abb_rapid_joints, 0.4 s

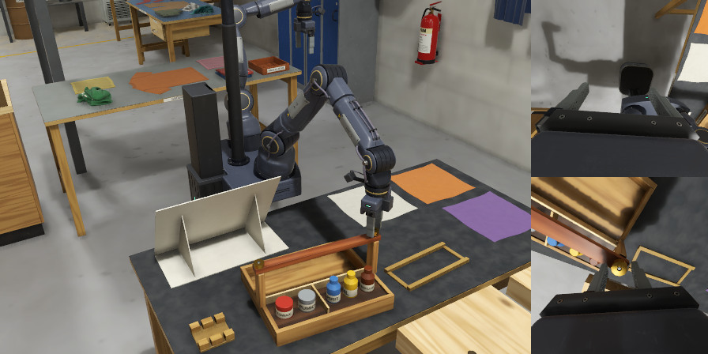R joints 59 23 -32 77 12 63 147, 130 -693 206, 0 0 -100, 84 54 0, 42. L joints -8 8 3 73 -21 103 7, 408 272 482, 0 0 -100, 0 -100 0, 110. Torso joints 591. Base. Camera -620 -1711 1060, 33 81 -48, 92 -40 -4
T_ROB_R: MoveAbsJ [58.6,23.4,-32.0,77.4,12.2,62.6,147.2], vmax, fine, tool0;
T_ROB_R: g_MoveTo 42.3;
T_ROB_L: MoveAbsJ [-7.8,7.6,3.2,73.1,-20.6,102.5,7.1], vmax, fine, tool0;
T_ROB_L: g_MoveTo 110.0;
Set_torso [590.6];
Set_base [0.0,0.0,0.0];

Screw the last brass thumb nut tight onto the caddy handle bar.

T_ROB_R: MoveAbsJ [65.0,22.1,-22.5,77.3,7.1,62.1,95.3], vmax, fine, tool0;
Set_base [0.1,0.0,0.0];
